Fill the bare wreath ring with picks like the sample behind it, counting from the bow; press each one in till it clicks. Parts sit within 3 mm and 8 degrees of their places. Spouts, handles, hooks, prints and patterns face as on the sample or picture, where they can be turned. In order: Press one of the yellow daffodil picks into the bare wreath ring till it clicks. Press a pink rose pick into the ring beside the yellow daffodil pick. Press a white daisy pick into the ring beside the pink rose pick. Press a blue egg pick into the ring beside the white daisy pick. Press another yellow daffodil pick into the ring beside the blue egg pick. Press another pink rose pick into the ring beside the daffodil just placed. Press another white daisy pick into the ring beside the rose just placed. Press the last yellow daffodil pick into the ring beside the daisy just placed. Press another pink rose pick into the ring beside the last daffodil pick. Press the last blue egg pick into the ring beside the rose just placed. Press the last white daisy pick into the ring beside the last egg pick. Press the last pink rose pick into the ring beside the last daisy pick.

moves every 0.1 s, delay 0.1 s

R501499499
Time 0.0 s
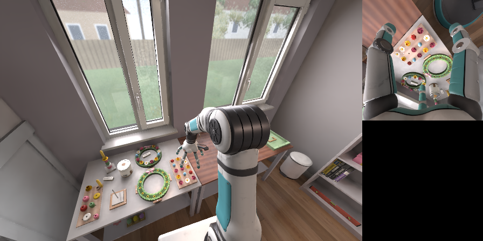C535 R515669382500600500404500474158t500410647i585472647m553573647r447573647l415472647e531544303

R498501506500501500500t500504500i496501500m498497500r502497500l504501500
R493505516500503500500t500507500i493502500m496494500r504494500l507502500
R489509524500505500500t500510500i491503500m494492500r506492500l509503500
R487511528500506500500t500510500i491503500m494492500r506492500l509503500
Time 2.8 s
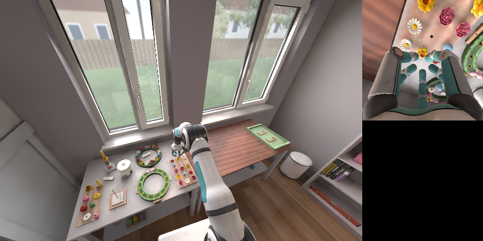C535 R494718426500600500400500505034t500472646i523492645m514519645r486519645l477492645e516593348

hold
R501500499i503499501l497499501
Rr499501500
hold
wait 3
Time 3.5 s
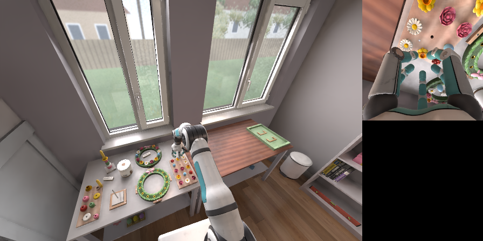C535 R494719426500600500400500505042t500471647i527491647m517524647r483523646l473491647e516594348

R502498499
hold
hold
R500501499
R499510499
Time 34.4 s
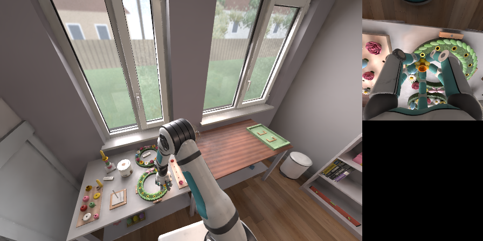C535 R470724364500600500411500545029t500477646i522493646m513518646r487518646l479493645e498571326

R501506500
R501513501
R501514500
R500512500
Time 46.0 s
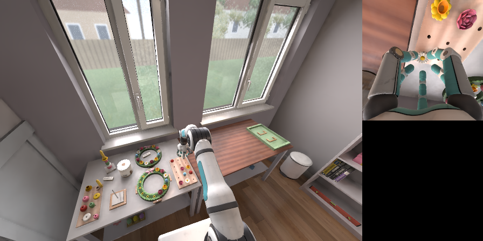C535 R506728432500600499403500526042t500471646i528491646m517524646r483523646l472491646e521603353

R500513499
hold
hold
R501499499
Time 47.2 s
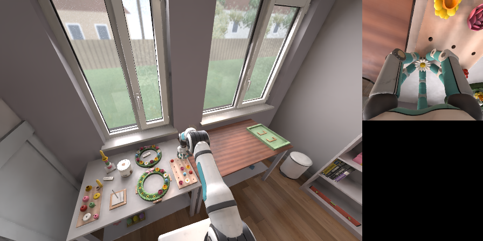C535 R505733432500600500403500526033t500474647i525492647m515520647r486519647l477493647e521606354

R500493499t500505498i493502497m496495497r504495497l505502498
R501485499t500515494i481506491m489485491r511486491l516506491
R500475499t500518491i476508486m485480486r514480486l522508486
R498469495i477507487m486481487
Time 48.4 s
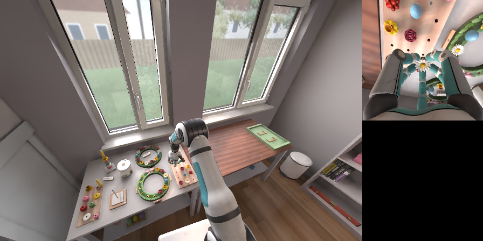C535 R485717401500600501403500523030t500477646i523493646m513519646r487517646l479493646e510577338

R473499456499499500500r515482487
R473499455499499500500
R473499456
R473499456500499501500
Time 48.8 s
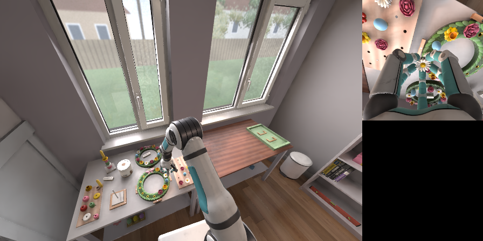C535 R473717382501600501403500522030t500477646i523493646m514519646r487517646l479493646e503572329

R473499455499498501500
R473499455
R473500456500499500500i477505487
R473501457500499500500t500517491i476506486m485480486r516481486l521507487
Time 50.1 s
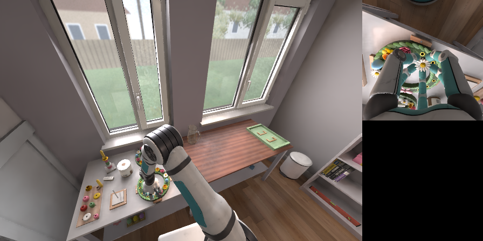C535 R452724350500600500402500519030t500476646i523493646m514519646r487517646l479493646e487571317

R503512500
R502514499
R501512499
R501512499
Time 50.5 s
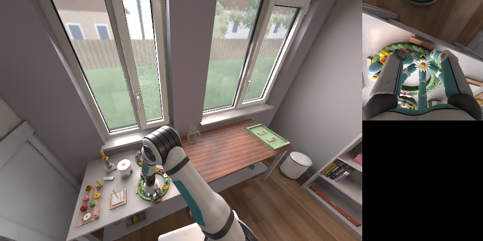C535 R453729350500600500402500519030t500476646i523493646m514519646r487517646l479493646e485575319

R502513499t500517491i475506486m485481487r516482487l521507488
R502516499t500516492i477505487m486482488r515483488l520507489
R502517499i478507488m487481488r513482488l520506488
R502517499t500518490i475508485m485479485r515480485l523508485
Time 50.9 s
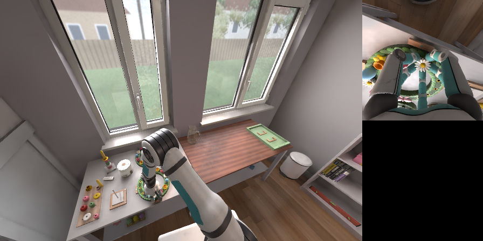C535 R452734350500600500402500519029t500476646i523493646m513519645r487517645l479493645e483579321

Rt500520489i472509483m483477483r517478483l526509483
Rt500523487i470509481m482475481r518476481l528510481
hold
Rt500517491i476507487m486481487r514482487l522508487
R503510498t500506498i491503497m495493497r505493497l508503497
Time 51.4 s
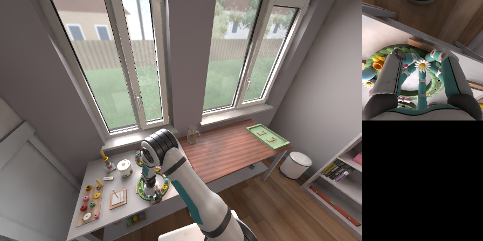C535 R452734351500600500402500519029t500476646i523493645m513518645r487516645l480493645e483579322

R502504499t500499500i500500501m500500501r500500501l500500501
R502502499r500501500l500500499
R503501499t500500499i500500499m500500499l500500499
R503500498t500500499i500500499m500501499r500500499l500500499
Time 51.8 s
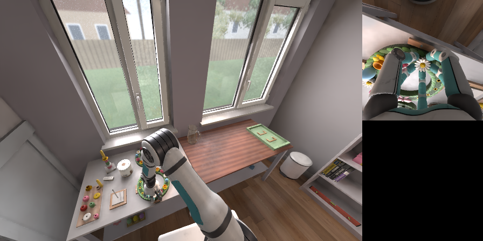C535 R453733350500600500402500519033t500474646i525493646m514520646r486518645l478492645e484578321

R502499499t500498500i502499500m501502500r499502500l498499500
Rt500497500i503499500m502502500r499502500l497499500
R502497499r499502500
R501491499t500499500i501500500r499501500l499500500
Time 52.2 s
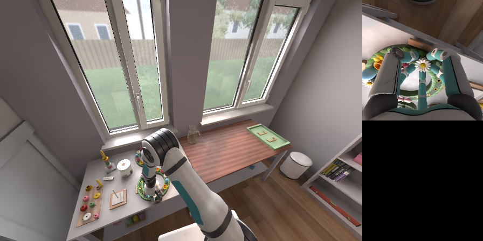C535 R453733350500600500402500519038t500471646i527492646m516522645r484520645l475491645e484578320

R501483499t500501500
R503474501500499500500t500500501r499502500l499500500
R506468505500498500500t500499501i501499501m501501501r499503501l498499501
R518471515500494500500m501502501r499503501l497499501
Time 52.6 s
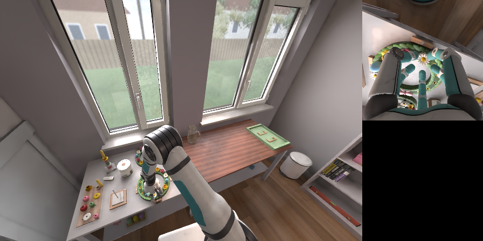C535 R454723351500600500402500518040t500471646i528492646m517522645r484522645l474491645e489570317

R529478526500490500500t500499500r499502501
R536488532500489500500t500499500
R538495534500489500500r499501500l499500500
R539498534500489500500
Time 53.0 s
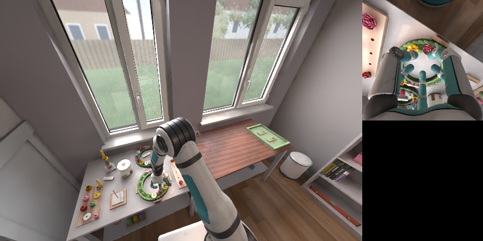C535 R468717364500600500400500502043t500470647i528491647m517524646r483524646l472490646e499566322

R540499534500489500500
R539499534501489500500
R539499534501489500500
R539500534500489499500
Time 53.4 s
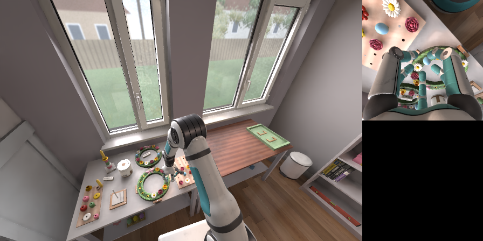C535 R485716379499600500401499485043t500470647i528491647m517524646r482524646l472491646e509568329

R539500535500489499500
R539499535501489500500
R539500534501489500500
R539502534501489500500
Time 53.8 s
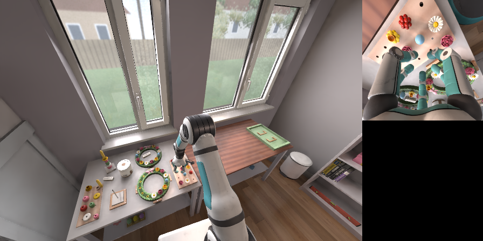C535 R502717395500600500405499468043t500470647i528491647m517524646r482524646l472491646e519572336

R537507532500490500500
R529516525500491500500
R520525517501492499500
R510528508
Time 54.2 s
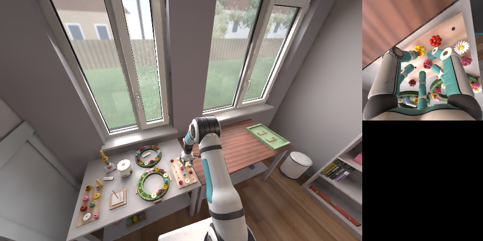C535 R514722405499600499410499456043t500470647i528491647m517524646r482524646l472491646e524578342

R503525502501499500500
R501519499
R500512499
R500506499
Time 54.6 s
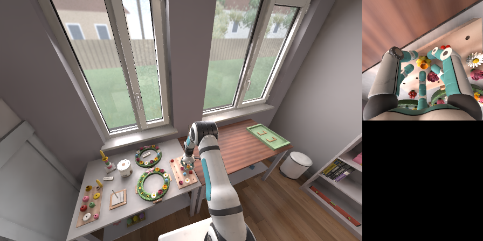C535 R515733407500600500411500454043t500470647i528491647m517524646r482524646l472491646e525587348

hold
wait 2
R501500498t500503500i496501500m499498500r502498500l502501500
Rt500505500i495501500m498497500r503497500l504501500
R501500498t500505500i495502500
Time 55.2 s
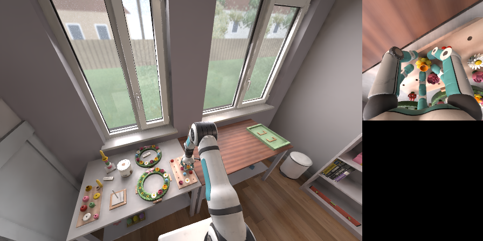C535 R515734407500600500411500454043t500471647i528491647m517524646r482524646l472491646e525588348

Rt500505500i495502500m497497500r502497500l504501500
Rt500505500i495502500m498497500r502496500l504502500
R500498500t500500499i499500499m498497500r502496500l504502500
R500493500t500502499i497501499m500499500r501499500l500501500
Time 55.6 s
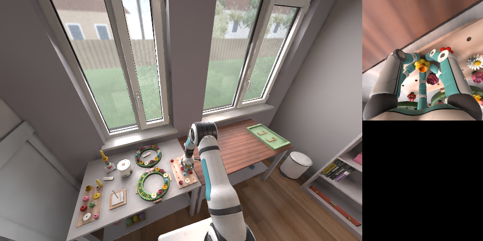C535 R515734406500600500411500454034t500476647i523493648m515520647r485521647l476492647e525588348

R500486499t500510495i485504493m493490494r508489494l512504494
R500476499t500519491i474508485m486481486r514480486l523507486
R498470497t500524486i468510477m481475479r519473478l530509479
R488470489500499500500i469509478m482476481r518474479
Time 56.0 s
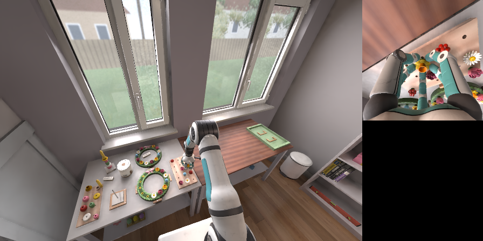C535 R515726406500600500411500454030t500478646i521494647m513519645r486520646l478492646e525581344

R476475481500498500500i469509479m483476482r518475480l529510481
R466484474500498500500t500522487i469508479m484476482l528511481
R461493470499498500500
R460498469499498500500
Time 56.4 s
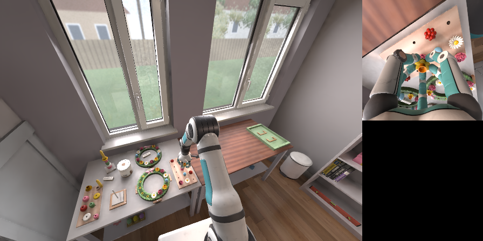C535 R503717397500600500412500452029t500478646i521494646m513518645r486519646l478492645e518573337

R461499469500498500500
R461499468500498501500
R461499469500498501500
R461499469500498500500
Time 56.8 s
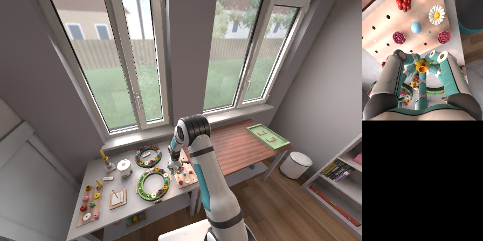C535 R486717384500600500414500449029t500478646i521494646m513518645r486520646l478492645e508570331

R461499469499498500500
R461499469499498501500
R461499469500498501500
R461499469500498501500
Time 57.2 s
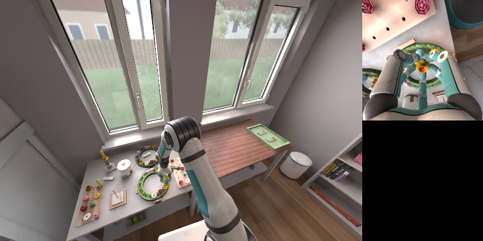C535 R470717372500600500415500447029t500478646i521494646m513518645r486520646l478492645e501569326

R461499469500498501500
R461500469500498500500i469507479r517474480
R462502470500498500500
R467506475499498501500
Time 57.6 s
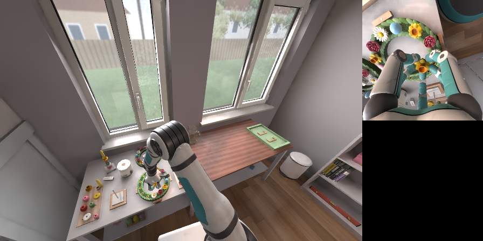C535 R450718357501600501417501444029t500478646i521494646m513518645r486519646l478492645e488570316

R475511480499498501500
R487514488
R496514495
R500508499
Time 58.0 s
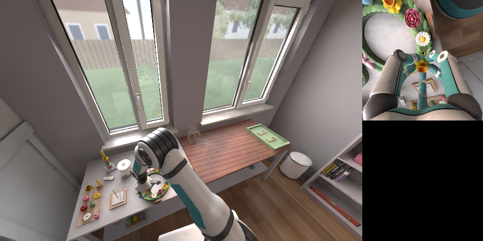C535 R441723350500600500418500443029t500478646i521494646m513518645r486519646l478492645e483574315

hold
hold
R503505500
R503513500
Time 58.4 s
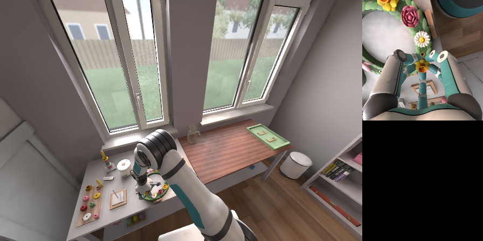C535 R441725350500600500418500443029t500478646i521494646m513518645r486519646l478492645e482576316

R502514499i469506480m485476483l528511481
R502512499
R501512499
R501514499
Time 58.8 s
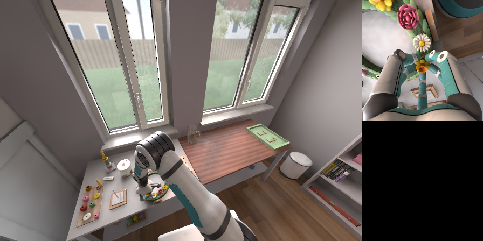C535 R441731350500600500418500443029t500478646i521494646m513518645r486519646l478492645e480580318

R501516500
R501517500i469510479m482476482r517475481l528510481
R502517499
R502517499
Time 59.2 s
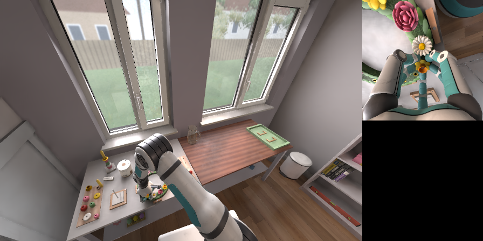C535 R440734351499600500418500443029t500478646i522494646m514518645r487520645l479493645e478583320

hold
hold
R502510499t500512494i483505491m490487492r509486492l515505492
R502504499t500501500i499500500m500499500r500499500l501500500
R501502500t500499500i501500500m501500500r501500500l501500500
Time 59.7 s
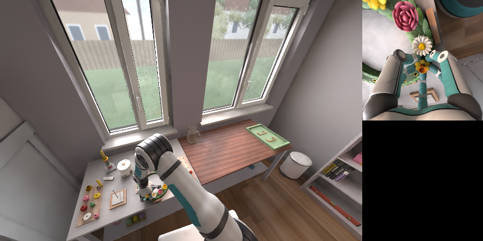C535 R440734350500600500418500443030t500478646i522494646m514519645r487520645l478492645e478582319

R502501499r500500499l500500499
R502500499t500500499m500500499r500500499l500500499
R502499499t500499500i500500499m500501500r499500500l499500500
Rt500496500i503499500m502503500r498503500l497499500
R501497500t500496500i504499500m502503500r498503500l496499500
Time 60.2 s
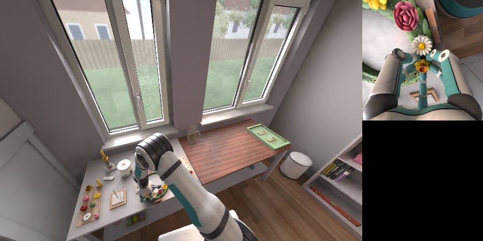C535 R441733350500600500418500443034t500475646i524493646m515520645r486522645l477492645e479581318

R501491500i503499500l497499500
R502483499t500498500i503499500m501501501r499501501l498500501
R503474500i502499500m501501501r499500501
R507467502500502500500i501499500r499500501l499500501
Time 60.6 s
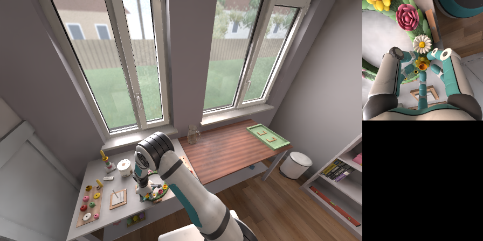C535 R442729349500600500418500443042t500471646i528492646m517523646r484524646l473491645e482576316

R522469508500507500500t500499501m500501501l499500501
R537477513500512500500r499500500
R546487516500514500500i501499500
R549494517500514500500
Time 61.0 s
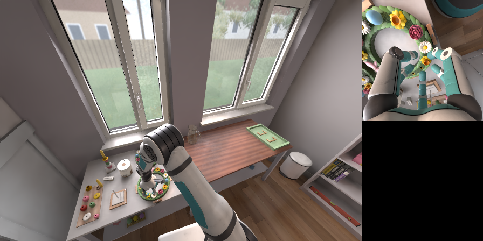C535 R453717354499600500411499454044t500470647i528491646m518524647r483524646l472491647e493567317

R550498518500514499500
R550499518500514499500
R550500518500514500500
R549500518500513500500
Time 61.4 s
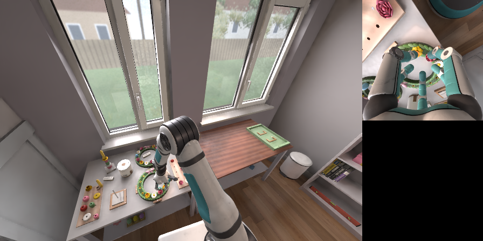C535 R474716362499600500404499474044t500470647i529491646m518524647r482524646l472491647e504564323

R549501517500513499500
R548505517501514499500
R539514514501513499500
R528523509500510500500
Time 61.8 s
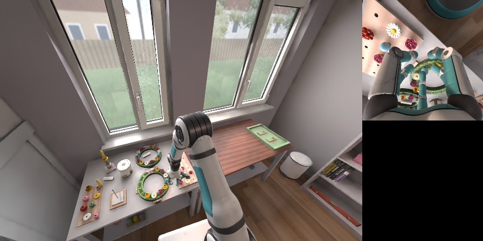C535 R495719370500600500400500494044t500470647i529491646m518524647r482524646l472491647e513566329

R514526504500506500500
R505525501
R501519500
R501513499
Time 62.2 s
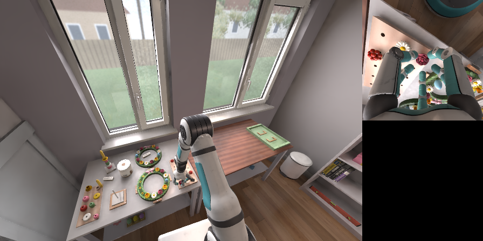C535 R500730372500600499400500502044t500470647i529491646m518524647r482524646l472491647e514573336

hold
R501501499
hold
hold
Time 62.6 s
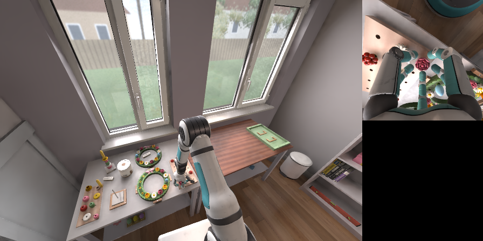C535 R500732372500600500400500502044t500470647i529491646m518524647r482524646l472491647e513575337

R500500500t500503500i499500500m499498500r501499500l502501500
R500501500t500506500i496501500m497495500r503497500l505502500
Rt500506500
Rt500506500i496501500m496495500r502496500l505502500
Rt500506500i496501500m496495500r502496500l505502500
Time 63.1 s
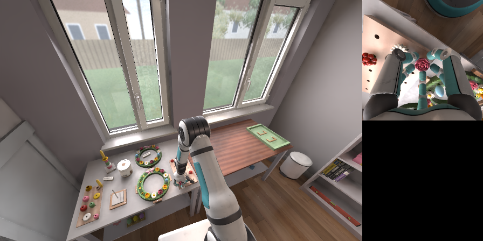C535 R500733372500600500400500502035t500476647i526491646m515520647r485522646l476492647e513575337

R501498499t500504500i496501500m496495500r502496500l505501500
R501492499t500500499i496502500m499499499r503496500l505501500
R501485499i495502500r500501500l501500499
R501477499t500508497i494502497m494491495r504495497l508503496
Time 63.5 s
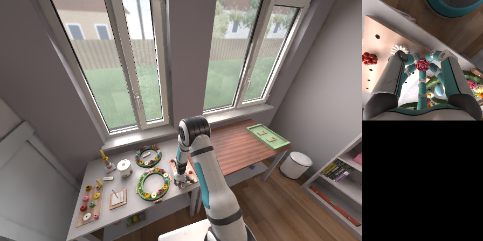C535 R500731371500600500400500502031t500477647i523493647m514519648r486519647l479493648e514572335

R498470499t500518492i483505490m486481488r511485490l520507489
R484470496500499500500t500524487i473509481m480472479r518476481l530509480
R469475492500498500500t500525485i471509480m479471477r519474479l532510478
R459485489500497500500
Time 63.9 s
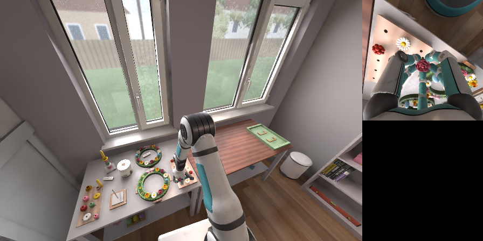C535 R495719370500600500400500501027t500480647i521494646m513518647r487518646l480494646e512564327

R454493488500497500500r518475480
R451498488500497500500
R451499488
R452499488500498501500
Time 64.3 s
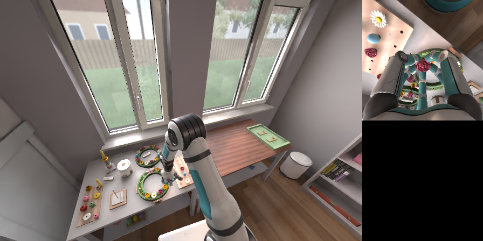C535 R474716365501600500400501496026t500480647i521494646m513518647r487518646l481494646e501566322

R452499487500497501500
R452500487500497501500
R452500488499497501500
R452500488499497501500
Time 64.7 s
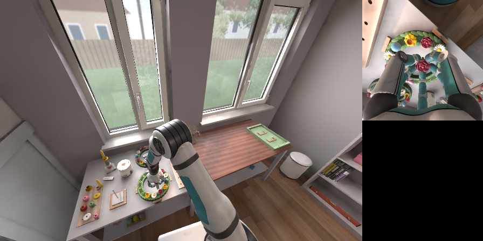C535 R453716360500600500400500492026t500480647i521494646m513518647r487518646l481494646e490570318

R453501488500497500500
R460506489
R470511491500498501500
R483514495
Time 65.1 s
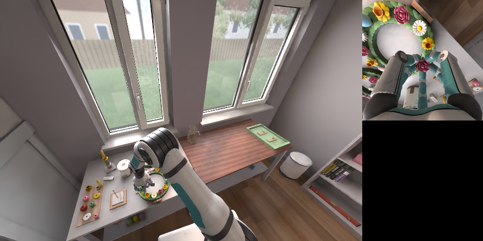C535 R433719356501600500401501489026t500480647i521494646m513518647r487518646l481494646e481576316

R494513499
R500507500
hold
R502499499
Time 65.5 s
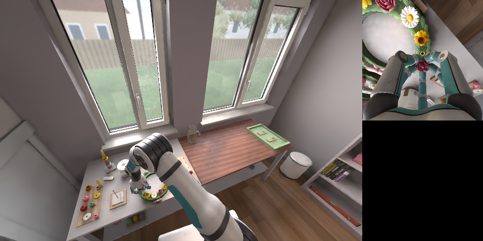C535 R430723355500600500401500488026t500480647i521494646m513518647r487518646l481494646e479580316

hold
R501500500
R501506500
R502513499
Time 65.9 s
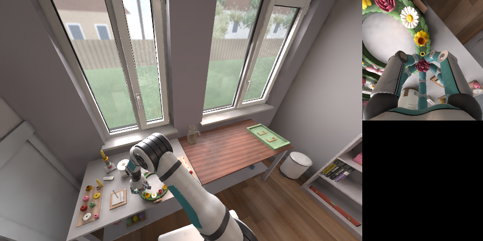C535 R430724355500600500401500488026t500480647i521494646m513518647r487518646l481494646e479581317

R502514499i471507480m480472478l530511478
R502512499
R501512499
R501515499
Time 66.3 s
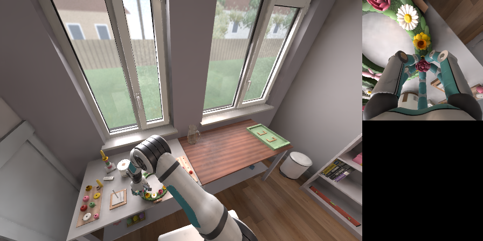C535 R431730355500600500401500488026t500480647i521493646m513517647r487518646l481494646e477585318

R501517500
R501518499i472509480m479472477l530509478
R501518499
R501518499
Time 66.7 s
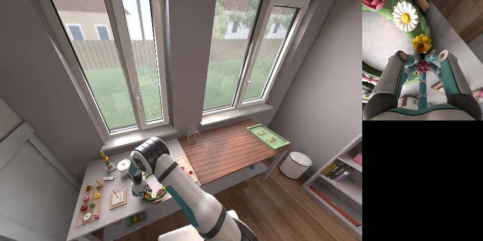C535 R429733356499600500401499488025t500480646i521493645m513517646r488517645l481494645e475588320

hold
hold
R502511499t500513493i485505492m489485491r509487492l516505491
R502504499t500501500i499500500m500499500r500499500l501500500
R502502499t500499500i500501500m500500501r500501500l501500500
